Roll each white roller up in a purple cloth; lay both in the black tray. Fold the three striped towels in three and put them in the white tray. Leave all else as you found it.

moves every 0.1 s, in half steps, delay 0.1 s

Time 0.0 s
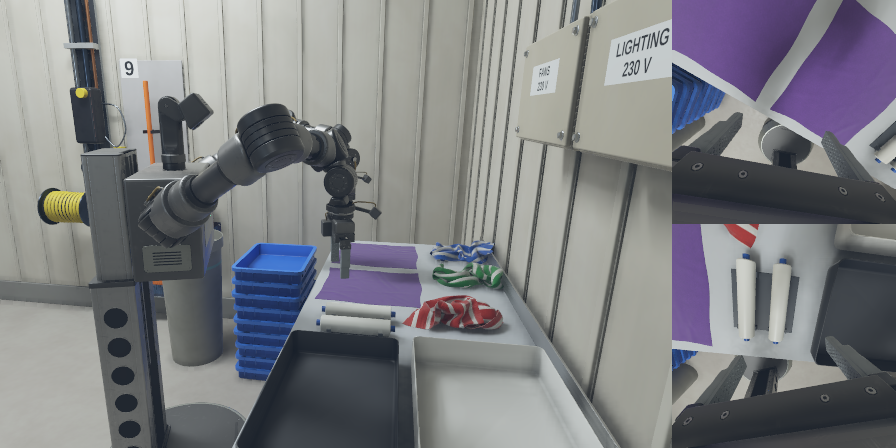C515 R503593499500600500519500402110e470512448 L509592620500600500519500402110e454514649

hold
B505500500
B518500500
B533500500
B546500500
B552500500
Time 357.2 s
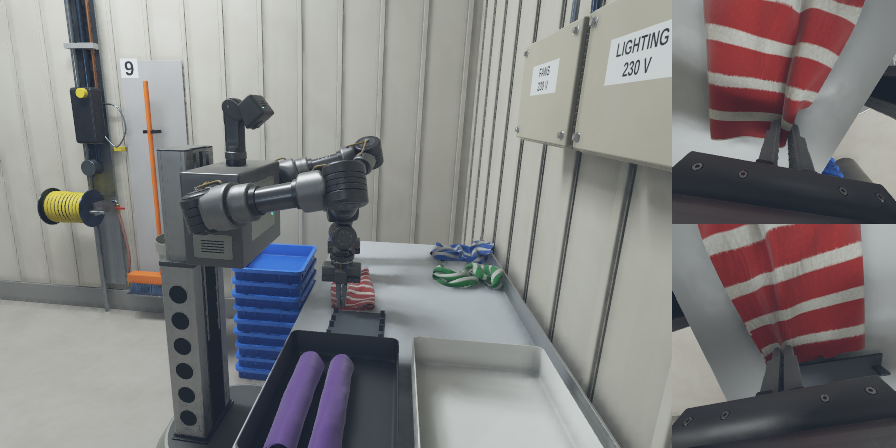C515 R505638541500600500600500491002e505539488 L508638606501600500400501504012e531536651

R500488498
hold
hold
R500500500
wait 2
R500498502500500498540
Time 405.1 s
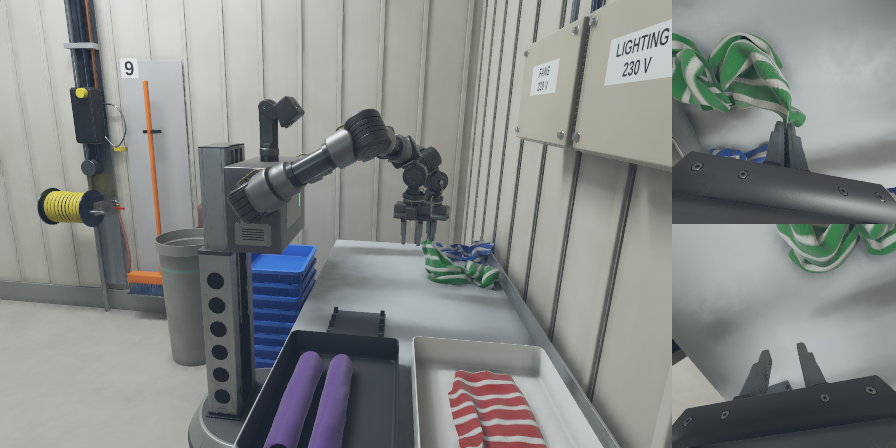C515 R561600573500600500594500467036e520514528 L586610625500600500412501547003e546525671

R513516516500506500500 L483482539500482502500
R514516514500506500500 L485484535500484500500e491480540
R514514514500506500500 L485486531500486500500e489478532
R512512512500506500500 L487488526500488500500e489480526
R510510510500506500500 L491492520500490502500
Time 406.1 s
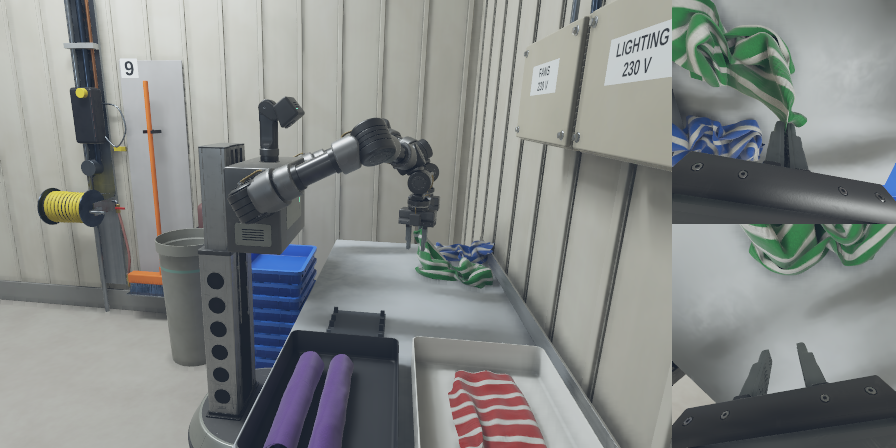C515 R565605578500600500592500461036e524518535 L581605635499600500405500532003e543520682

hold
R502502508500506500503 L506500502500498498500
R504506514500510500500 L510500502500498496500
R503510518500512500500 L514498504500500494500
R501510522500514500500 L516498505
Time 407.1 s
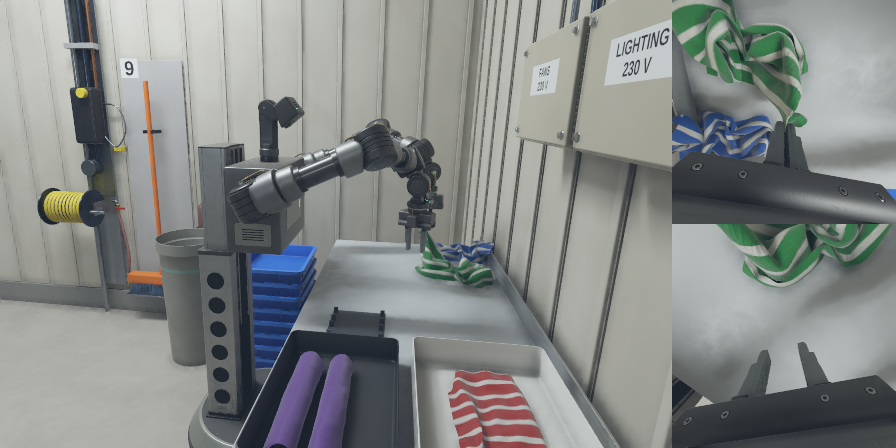C515 R567610587500600500581500442039e527523542 L588605637506600499405506532003e544521683

R503514532500522500500e505510528 L522498505498500492500
R503514532500522500500 L522498505498500492500
R505514532500522500500 L520498505498500494500
R505514532500522500500 L522498505498500494500
R505514532502522500500 L522498505498500494500
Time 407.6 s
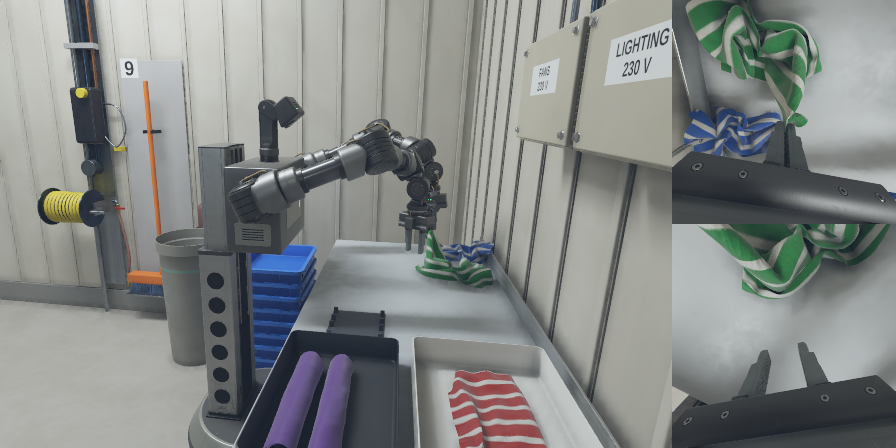C515 R568613596500600499568500427039e529527550 L594604639512599498406512532003e544521684

R505516532502520500500 L518498507500498494500
R505514530500520500500 L516498505500498494500
R505512528500520500500 L514498504500500494500
R503512528500518498500 L512498504
R503512526500516498500
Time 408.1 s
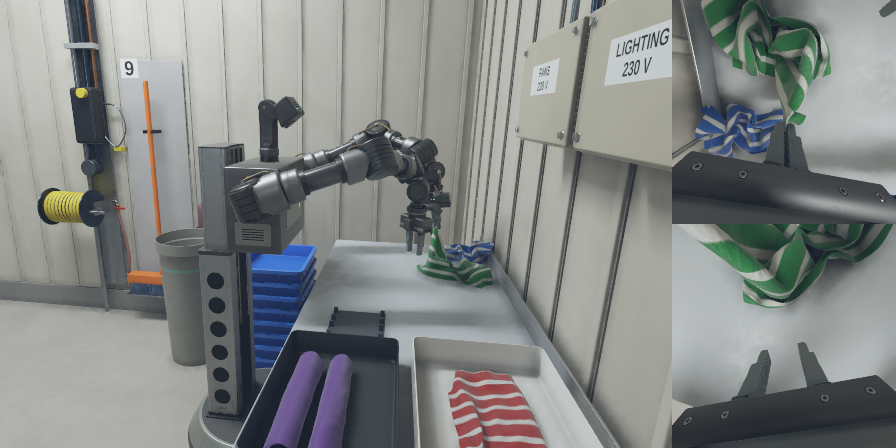C515 R569617603500600500554500416039e530532558 L598604640517599498407517532003e544521685

R503510522500516500500
R503508518500514500500 L500500498
R503508516500512500500
R502504510
hold
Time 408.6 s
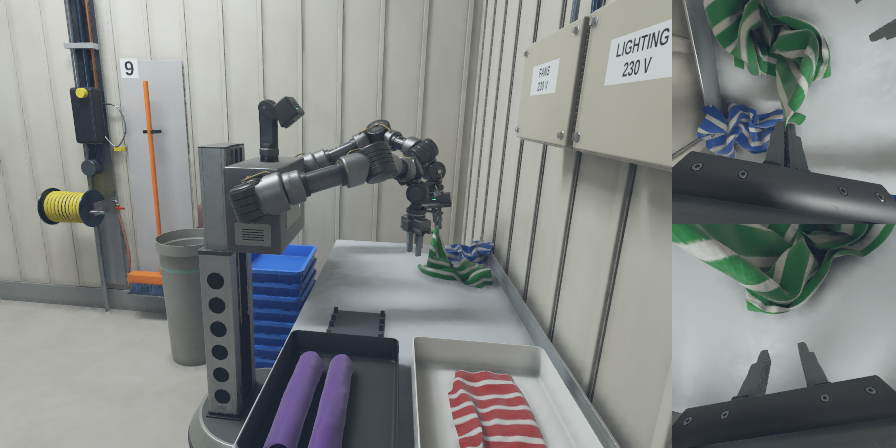C515 R570619608500600500544500410039e530535563 L598604640517599498407517532003e544522685

hold
hold
hold
hold
R498496496500498500500 L498492500
R494492488500496500500 L496482498
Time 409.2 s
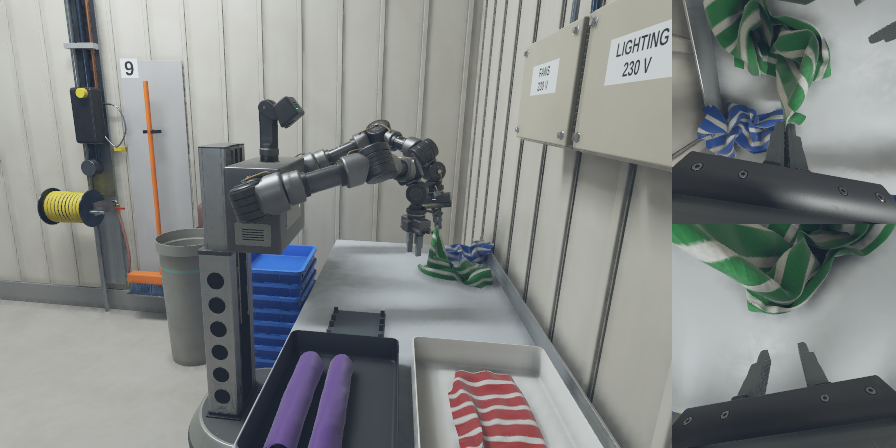C515 R570619608500600500545500411039e530535562 L598604640517599498407517532003e544521685

R489484478500492500500 L490468494498498500500
R485480469500488500500 L486456490498496500500
R483474461500484500500e492462456 L484444487
R480472455500482500500e486450453 L480438485500496500500
R478468449500480500500e484450447 L476434485500494500500
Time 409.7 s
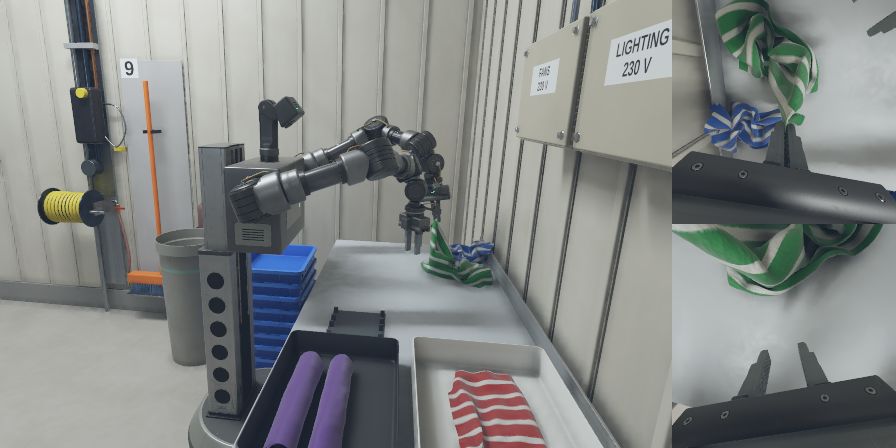C515 R567614601500600500553500415039e529527553 L595594638517599497406517530003e541515684

R476468447500480500500e484460443 L475434483500494500500
R478470447500480500500 L475438483500494500500e472454485
R478474447500480502500 L473446483e467450485
R482478451500480502500 L472456485498496500500e470458489
R482482455500480500500 L471466485498496500500
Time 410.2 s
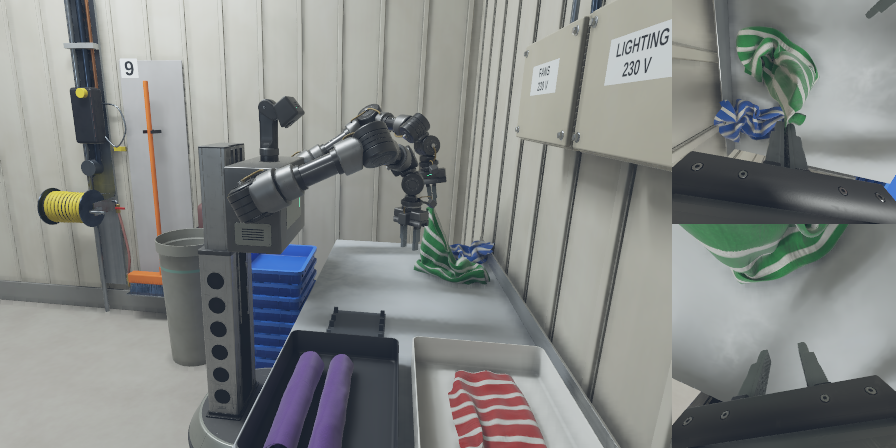C515 R561607588500600500567500426039e525519538 L589579634517598498405517526003e533504681

R485486457500482500500 L468478487498494502500
R487492460500482500500 L464486487500494502500
R487494460500480502500 L458490487500494502500e486482502
R485494459500480500500 L453490484500496504500e478474501
R485494457500480500500 L446490486500496504500e480476503
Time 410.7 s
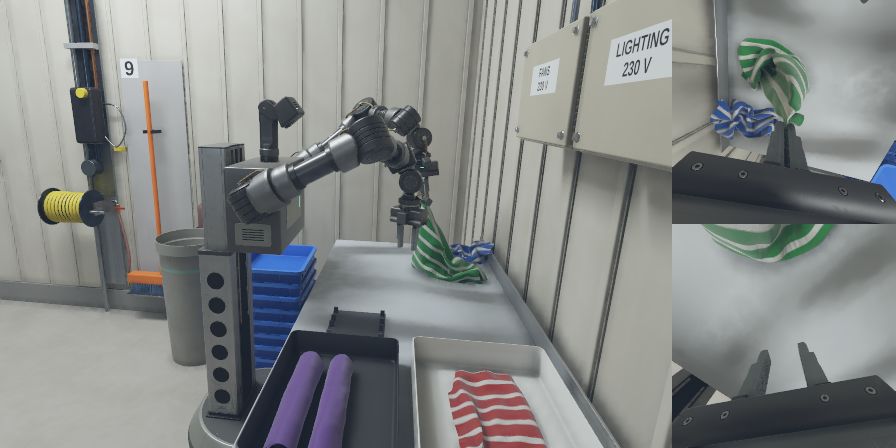C515 R558605577500600500579500439039e521516528 L580574630517599498404517521003e529499681

R486494455498478500500 L442492486500494506500e484484505
R488494456498476500500 L440494486500494506500
R487494458500478500500 L440494488500496506500
R487496458500478500500 L438494490500496506500
R485496457500478500500 L438496490500496506500
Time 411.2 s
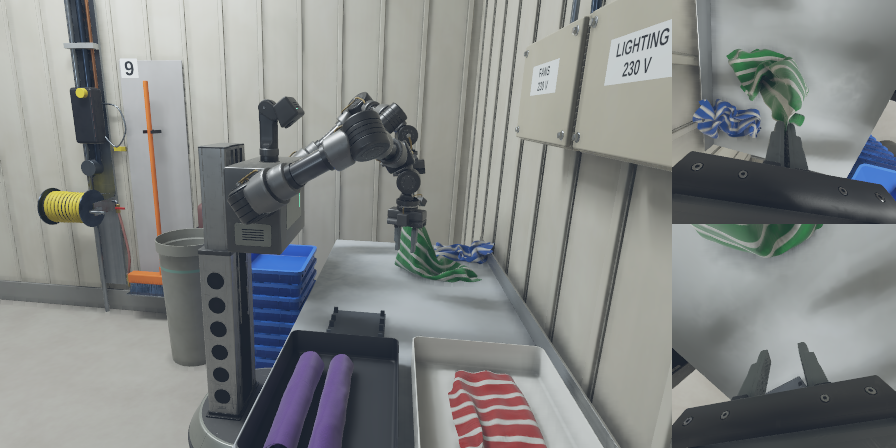C515 R554603566500600500590500456039e517513518 L565572626513599498402513517003e526495683

R485496459500478500500 L442498490500498506500
R487496462500480500500 L444498492500498506500
R489496466498482502500 L448504494502498506500
R491496468498482502500 L448512496502500506500e496496506
R491498470500484500500 L444524496
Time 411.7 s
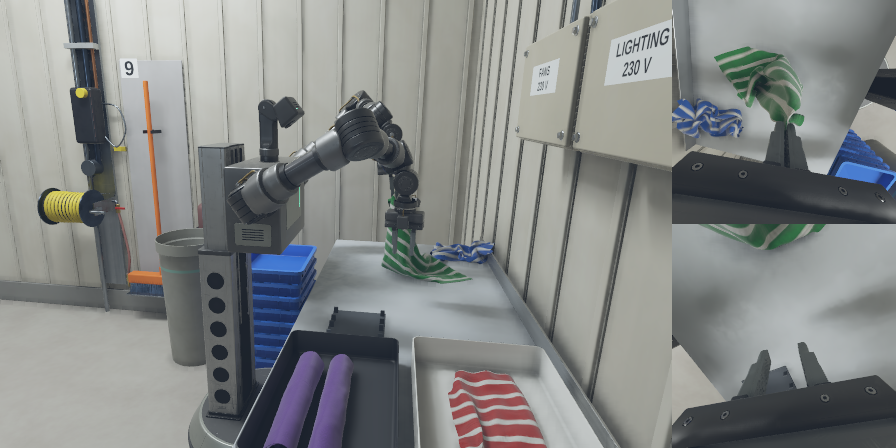C515 R551602556500600500596500473039e513512510 L551572624508600499401508515003e525494684

R491498474500486500500 L442532498500500504500
R493498478500488500500 L442540498500500506500
R495498482500490500500 L442546498500500506500
R498500488500494500500 L442552498500500506500
R498500492500496500500 L444552498500500506500
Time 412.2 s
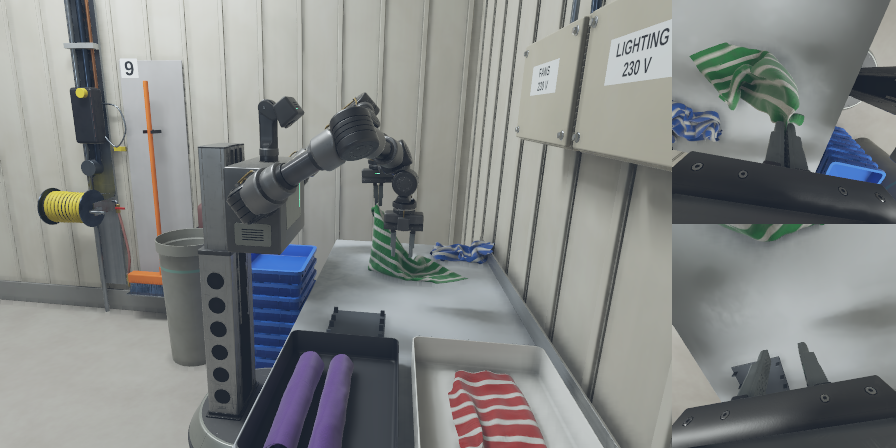C515 R550602550500600500599500484039e510512505 L536582623505600499401505515003e528498685

L450552498502500506500e519518485
L454550498
L460544501500500504500
L466538501
L476526501
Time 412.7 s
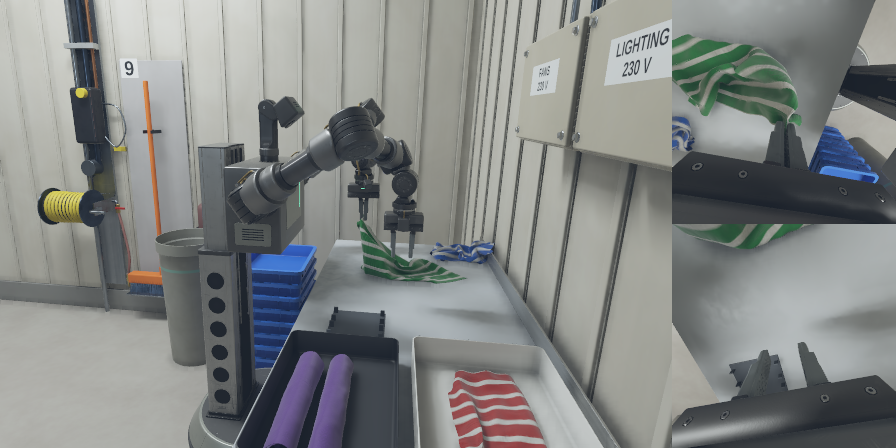C515 R549602549500600500599500485039e510512505 L524595623501600500401501515003e533503681

L484518499500500502500
L494508500
hold
hold
hold
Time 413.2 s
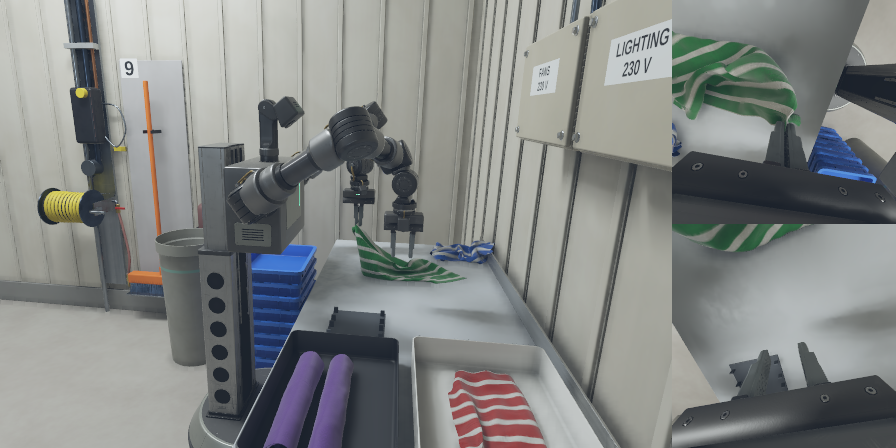C515 R549602549500600500599500485039e510512505 L521598623500600500401500515003e534504680

hold
hold
R504500504500496500500 L492496496502500502500
R506502510500492500500 L484494493502500504500
R509504516500490500500 L480492491502500506500
R511504518500488500500 L478492491500500508500
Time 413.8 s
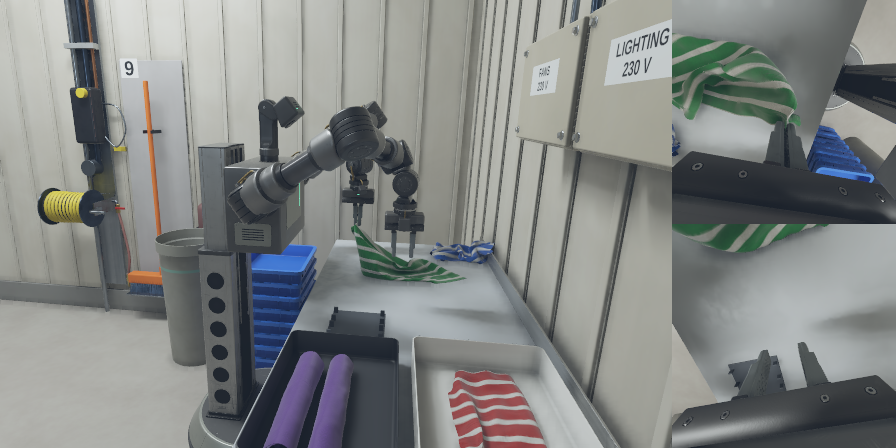C515 R550602550500600500599500488039e511512507 L519597622498600500401498515003e534504678

R513504520500486500500 L474490489500500508500
R513506522500486500500 L472490489502500510500
R513506522500486500500 L470490487502500510500
R515506523500484500500 L468488487502500510500
R515506525500482500500 L468488487502500510500
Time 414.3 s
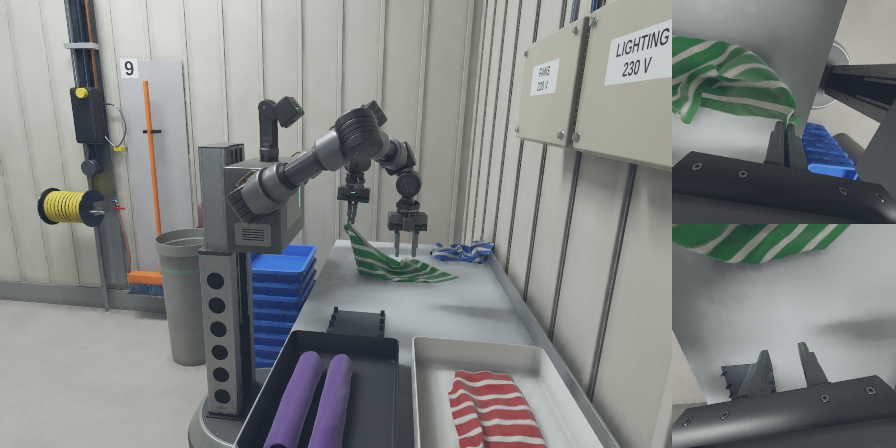C515 R554603556500600500600500501039e515513513 L513595619491600501402491515003e533503676

R515506525500482500500 L468488487502500510500
R515506525500484498500 L468488487502500510500e496494488
R515506525500484498500 L468490487502500510500e496496488
R513506524500484500500 L468490487502500510500e498498490
R513506522500486500500 L470490487502500510500
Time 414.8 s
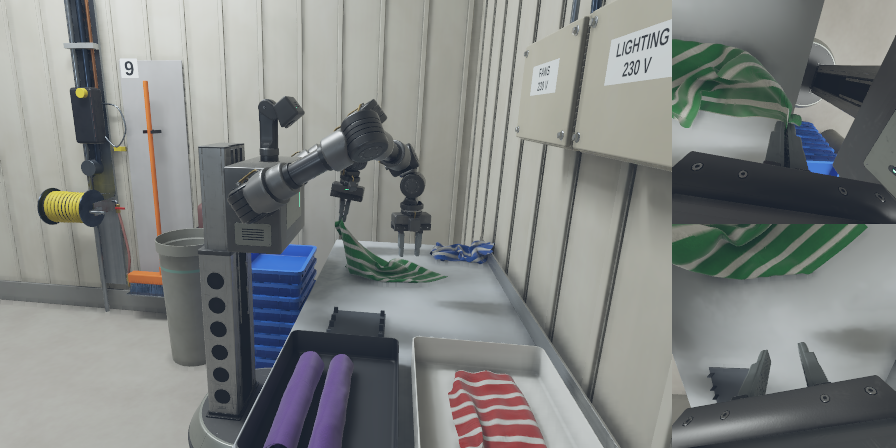C515 R557605562500600500599500516039e518514519 L505592616482598503403482515003e533503673

R513506520500486500500 L474488489502500510500
R511506518500488500500 L476490489500500508500
R509504516500490500500 L478492491500500508500
R508502512500490500500 L482494493
R506502508 L490496496500500504500
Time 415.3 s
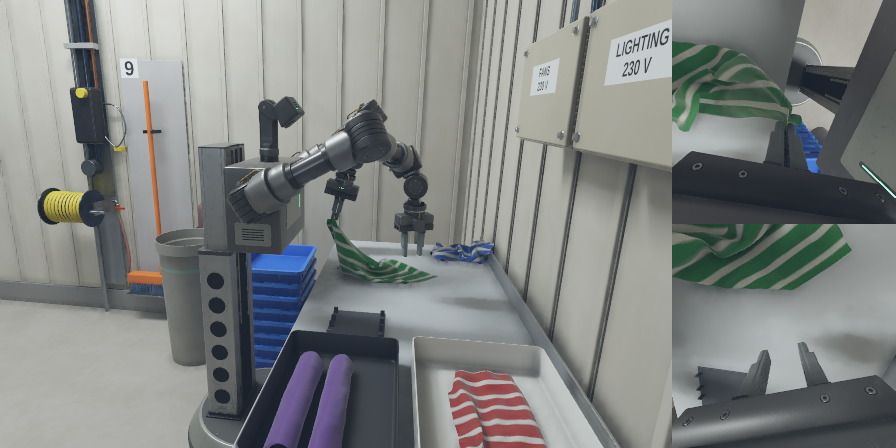C515 R560607567500600500596500527039e520515525 L499589613475597503404475515003e533503671

hold
L498500500
hold
hold
R502500506
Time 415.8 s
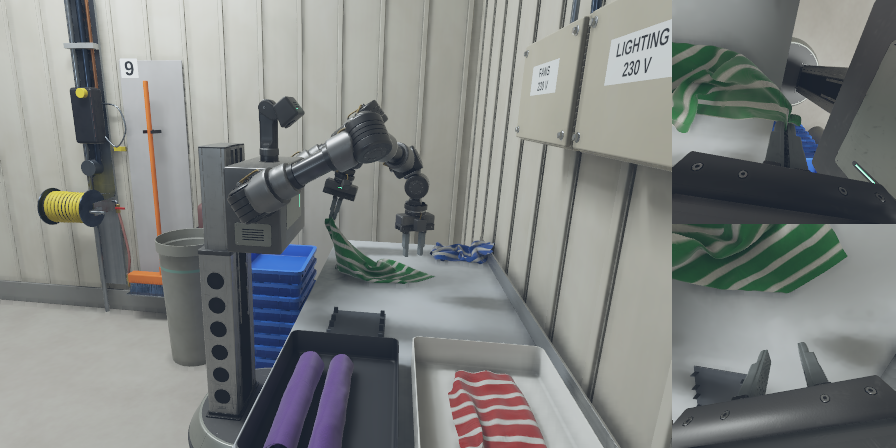C515 R561607568500600500596500528039e520515525 L498589613474597503405474515003e533503671

R508504512500498500500
R513508522500494500500
R519514533500492500500
R522518545500490500500
R526522551500488500500
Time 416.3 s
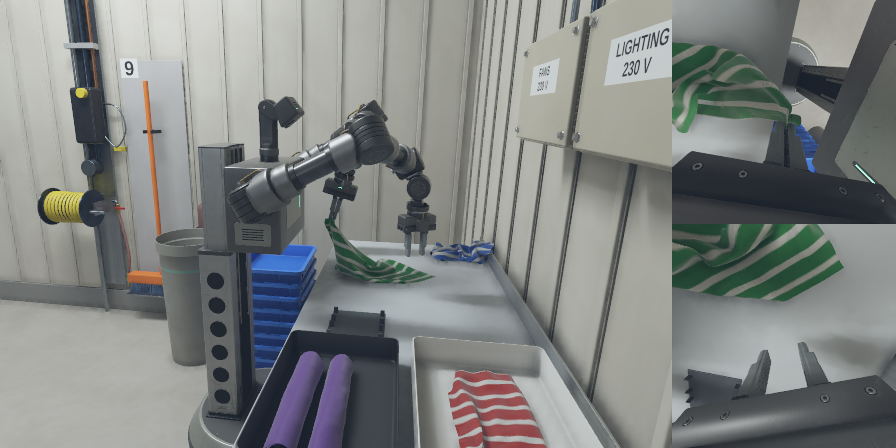C515 R565609574499600500594501533039e523518532 L498589613474597503405474515003e533503671

R528524555500486498500
R530526559500486498500
R534530561500484498500
R536532563500484500500
R534534561500484500500
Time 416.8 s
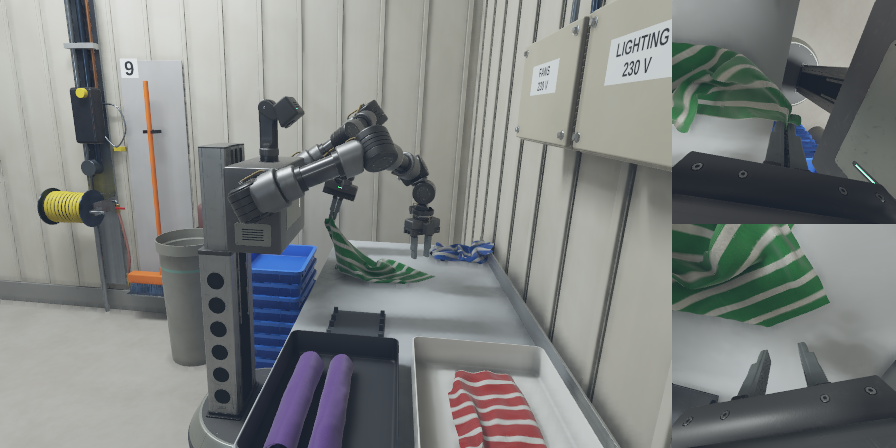C515 R573617589500600500589500546039e528525550 L498589613474597503405474515003e533503671

R532534557500486498500
R528534549500486498500
R525534543502486498500
R521534533502488500500e506546544
R517534523500492500500e507550534
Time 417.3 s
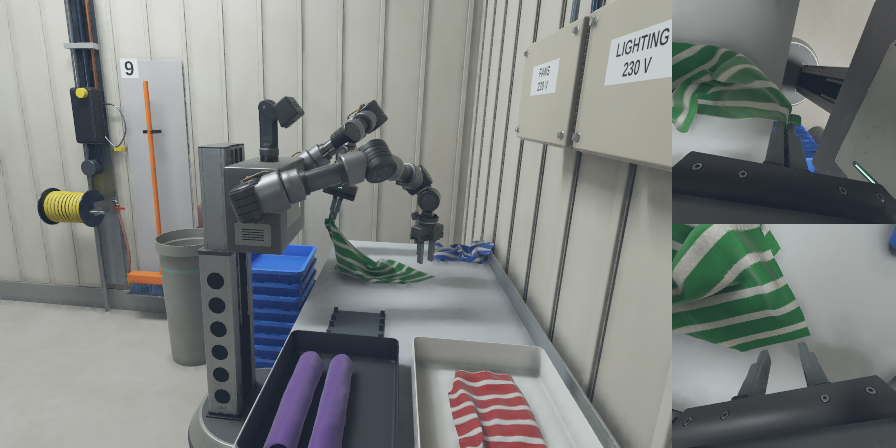C515 R580625601500600500583500556039e530536565 L498589613474597503405474515003e533503671

R514538514500492500500e505544526
R510540508500494498500e505538518
R506538504500496498500
R504534504500496500500
R502528502
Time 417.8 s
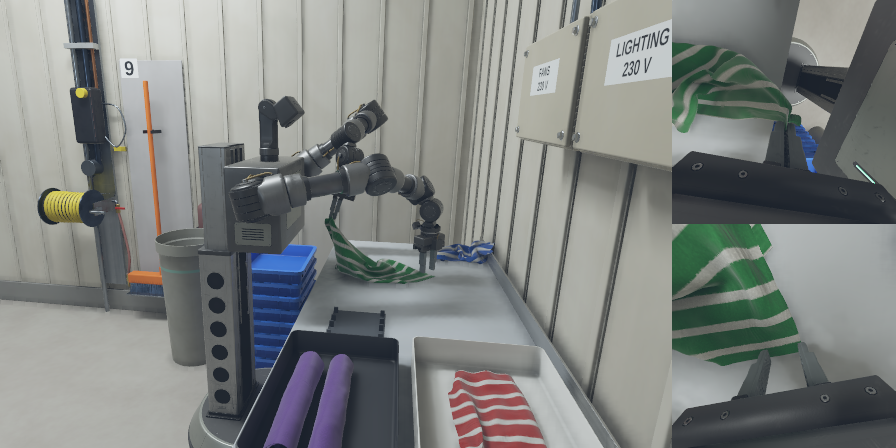C515 R582635604500600500580500560039e531546570 L498589613474597503405474515003e533503671

R502520502e504524500
R500516500
R500512500
R500508498
R500506500
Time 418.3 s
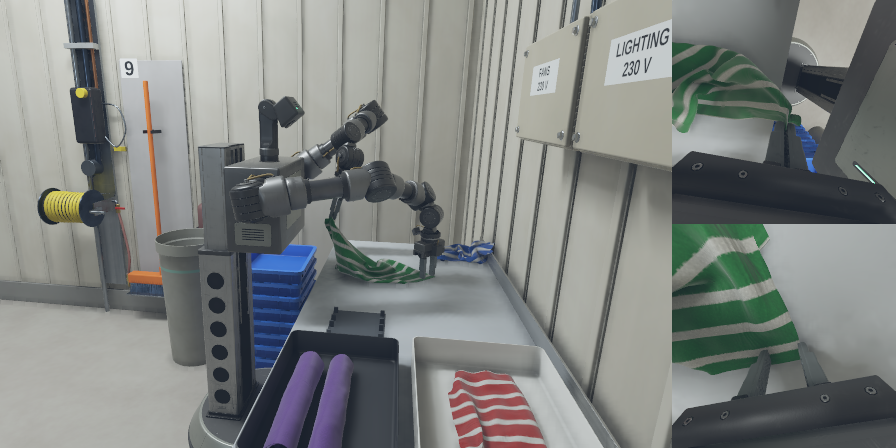C515 R582639604500600500579500561039e531550571 L498589613474597503405474515003e533503671

R498506500500500500497
hold
R500504500500500500500
hold
hold
hold
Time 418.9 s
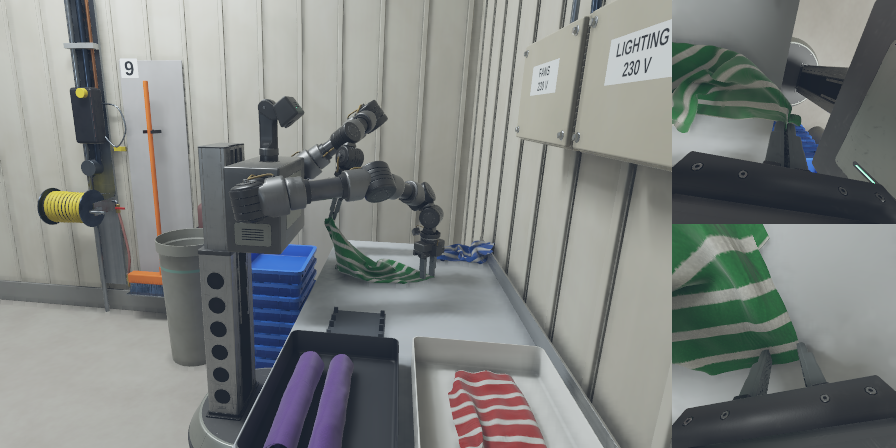C515 R582639604500600500580500561036e531550571 L498589613474597503405474515003e533503671

hold
R500504500500500500497
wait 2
R500504500500500500497
hold
R498504500500500500497
hold
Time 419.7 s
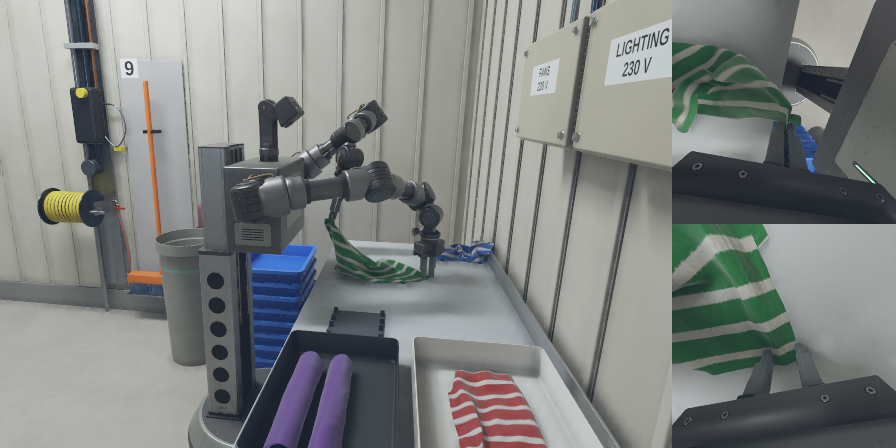C515 R582639604500600500579500561028e531550571 L498589613474597503405474515003e533503671

R500506500500500500497
hold
R500504500500500500497
hold
R500506500500500500497
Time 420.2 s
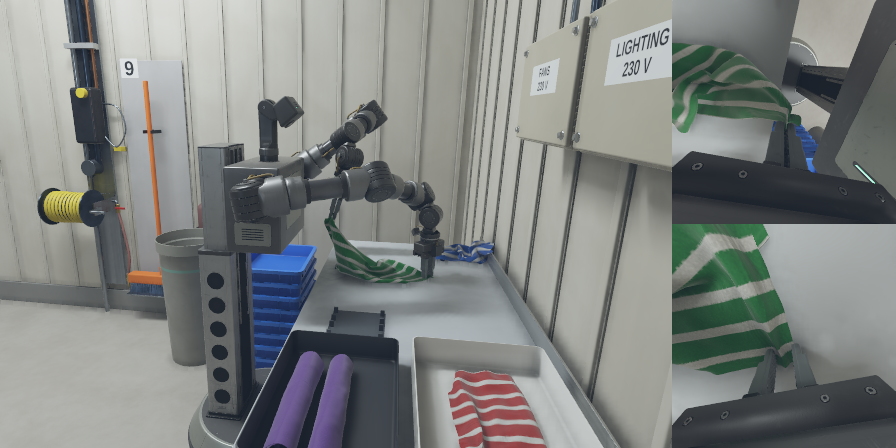C515 R582639604500600500579500561022e531550571 L498589613474597503405474515003e533503671

hold
R498504500500500500497
hold
R500506500502500502497
hold
